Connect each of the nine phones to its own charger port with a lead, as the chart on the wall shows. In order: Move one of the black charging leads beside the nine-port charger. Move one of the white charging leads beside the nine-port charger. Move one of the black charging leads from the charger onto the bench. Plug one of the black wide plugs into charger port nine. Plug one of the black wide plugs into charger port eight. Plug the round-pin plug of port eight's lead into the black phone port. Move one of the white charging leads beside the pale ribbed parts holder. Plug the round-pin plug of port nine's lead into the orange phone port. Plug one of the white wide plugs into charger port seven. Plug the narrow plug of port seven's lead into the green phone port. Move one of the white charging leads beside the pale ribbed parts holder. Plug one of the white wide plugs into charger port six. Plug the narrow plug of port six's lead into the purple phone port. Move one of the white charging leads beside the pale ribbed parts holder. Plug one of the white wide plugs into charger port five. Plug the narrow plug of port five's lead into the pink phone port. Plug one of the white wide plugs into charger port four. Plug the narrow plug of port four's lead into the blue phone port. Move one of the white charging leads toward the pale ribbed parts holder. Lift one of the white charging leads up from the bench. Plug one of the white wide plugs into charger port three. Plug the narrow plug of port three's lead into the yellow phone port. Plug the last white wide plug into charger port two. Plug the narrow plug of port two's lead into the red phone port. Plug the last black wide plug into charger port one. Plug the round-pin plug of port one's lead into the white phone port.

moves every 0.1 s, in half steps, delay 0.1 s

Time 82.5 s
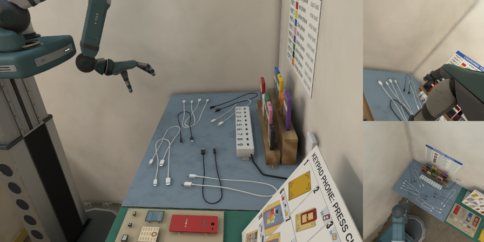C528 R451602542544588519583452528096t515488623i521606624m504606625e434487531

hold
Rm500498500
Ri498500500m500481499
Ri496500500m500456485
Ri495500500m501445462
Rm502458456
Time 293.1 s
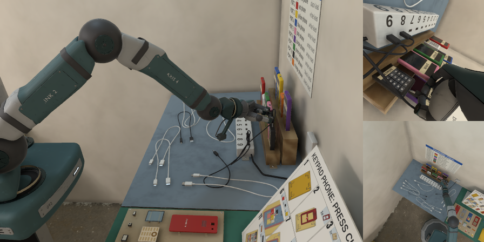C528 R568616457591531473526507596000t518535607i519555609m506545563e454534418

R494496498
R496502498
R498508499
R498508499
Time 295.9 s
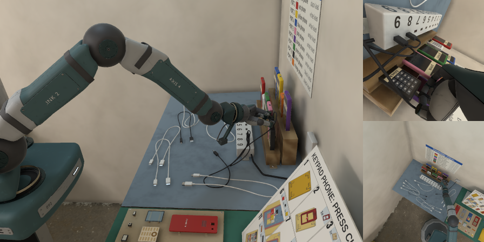C528 R568620456591531473526507596000t516536606i519555609m506545563e456536419

hold
R498510499t504519489
R500506500t504514492i503487490m500500503
R500506500t503503498i501499496m500499506
Rt502495502i499507499m500499510
Rt502494501i499509500
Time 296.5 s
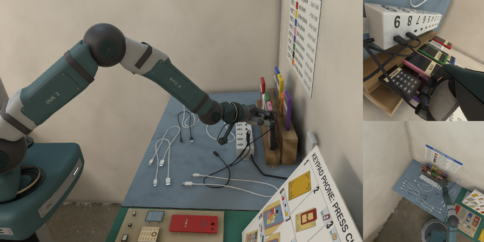C528 R569620456591531473526507596000t516536606i519556608m507544565e456536419

Rt501494501i499508501
Rt501495500i500504500m500500502
R500498500t500498500
R500488500t500500499i500501500m500500501
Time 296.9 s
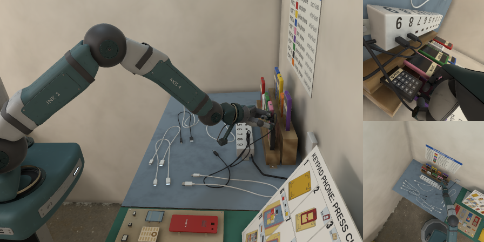C528 R568620456591531473526508596009t518530607i518564608m507544573e456537419

R499476497i499501500
R497468497t500501500
R498468495
R499482497i500499500
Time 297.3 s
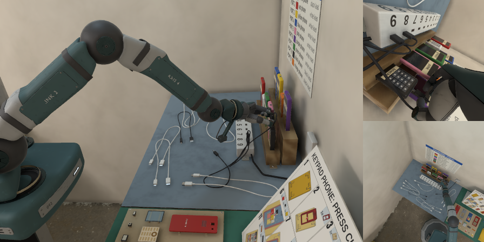C528 R568616456591531473526508596009t518530606i518565607m507544574e454534418

hold
R501500498500500500500
hold
hold
R500500500
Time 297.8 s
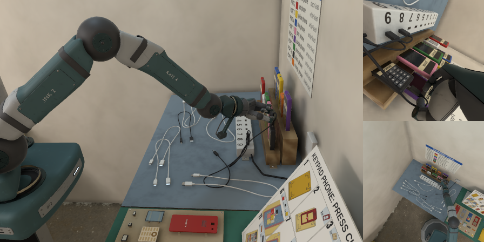C528 R568614456591531473526508596009t518530607i518564607m507544574e454532418

R500500500t500505500i501495501
R499500497
R498498495i501495500
Ri501494500
Ri500494500
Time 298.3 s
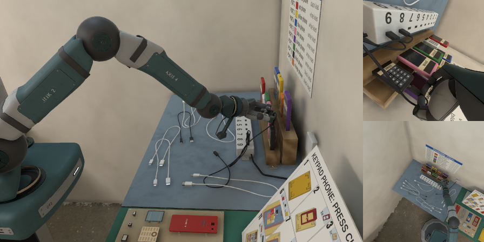C528 R568614455591531473526508596002t518534607i519559608m507544574e453532417

Rt499497500i500495500
R500502500t500498499i500499499
R499502502t500505498i501495497m500500499
R499504502t501512494i502490493m500500497
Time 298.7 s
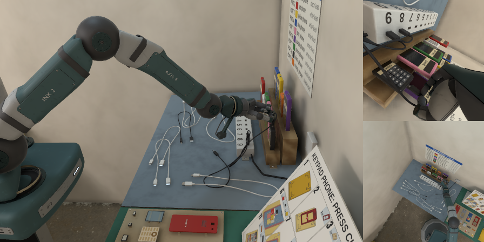C528 R568614455591531473526508596001t518533606i519554608m507544574e453532417

R499504502t502518490i503485489
R500508500t502517490i503484489m500500497
R498514499i503483488m500500497
R499520497t502517490m500500497
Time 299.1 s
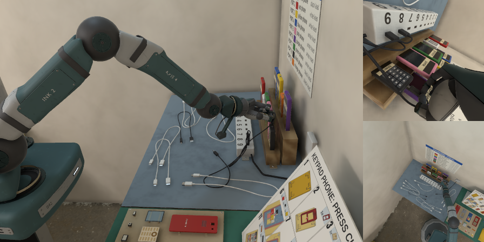C528 R568614456591531473526507596000t518537605i520553607m507544571e454532418

R500524496i504482487m500500497
R500528494t503517489m500500497
R500532494
R500528496t503517489m500500497
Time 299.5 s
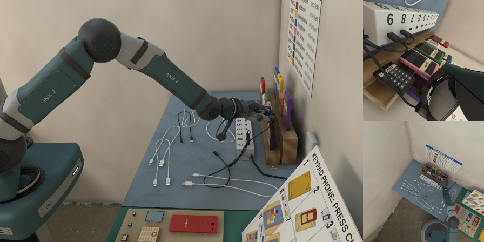C528 R568616456591530473526507596000t517538605i519553608m507544567e454534418

R498528495
hold
Rm500501498
hold
R499522497t503515491i504484488m500501500
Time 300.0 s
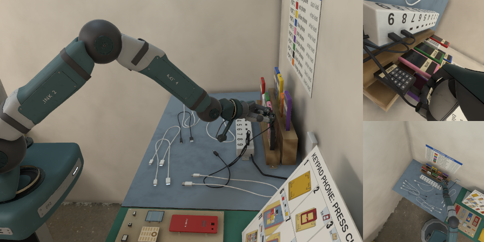C528 R568616456591530473527506596000t517539605i519553608m507544563e455534418

R498512499t502506497i502494494m500501503
R500506500t501496501i499506499m500499508
Rt501492501i499510499m499499509
Rt500490502i498511500m499499508
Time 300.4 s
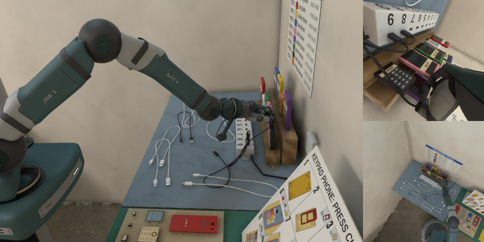C528 R568616456591531473526507596000t518538605i519555607m507544568e454534418

Ri498510501m500499504
Rt500498500m500500502
Ri500501500
R490496503i500498500
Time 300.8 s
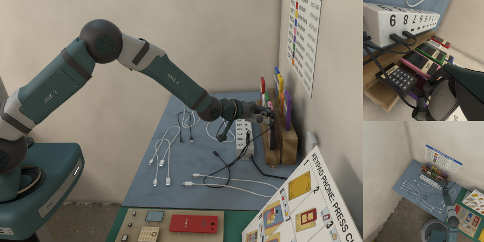C528 R568617456591531473526508596010t518530606i517566608m506543574e454534418

R475492507500498500500
R456486512500496500500i500498500
R441484517500494500500
R431486515501494503500
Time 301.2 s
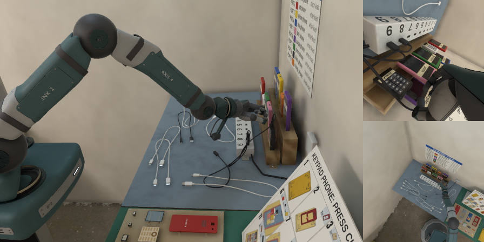C528 R561615458592531475524507597008t518530606i518564608m506544574e452531418

R425492510506496507500
R439504490515504517500
R472522463526518532500
R503538441533530542500
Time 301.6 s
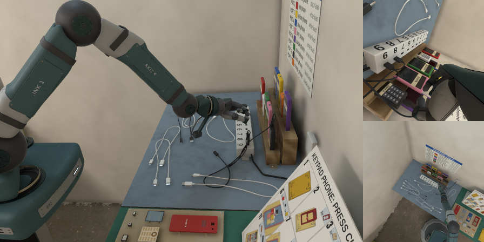C528 R548615458589540477524503597008t518530606i518564608m506544574e445523418

R516544431536536545500
R517544427536540543500
R519544428535542540500
R520544426535544540500
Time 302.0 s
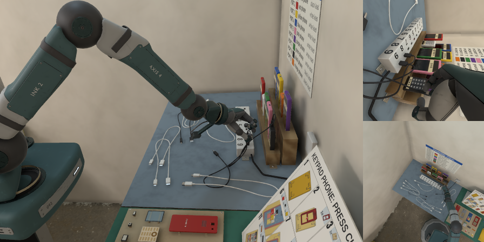C528 R550625444565571471549490586008t518530606i518564608m506544574e447523413

R520546426534546538500
R519544428533548535500
R516544429533548535500
R516542429532550533500
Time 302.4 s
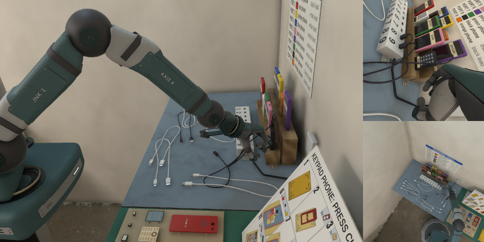C528 R552635430533591475577488562008t518530606i518564608m506544574e452527408

R517540433529550529500
R514536441524544525500
R512530451519536521500
R508520464514526514500
